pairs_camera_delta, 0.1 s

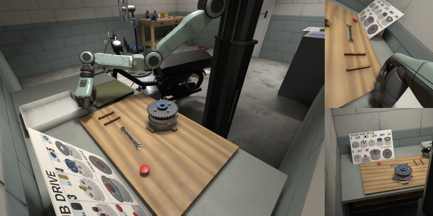R -377 3 855, 2 83 56, -9 56 -82, 11, tips 22 35 129, 24 77 131, 8 53 90, -13 49 79. Base. Camera 534, -2 -83 -56

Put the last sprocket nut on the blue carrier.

position x=-11 y=+10 z=+11 rotation rx=+0.3 ry=-1.9 rz=-0.8 grip=-1 thumb thumb_x=+0 thumb_y=+0 thumb_z=+0 index index_x=+0 index_y=+0 index_z=+0 middle middle_x=+0 middle_y=+0 middle_z=+0 ring ring_x=+0 ring_y=+0 ring_z=-1
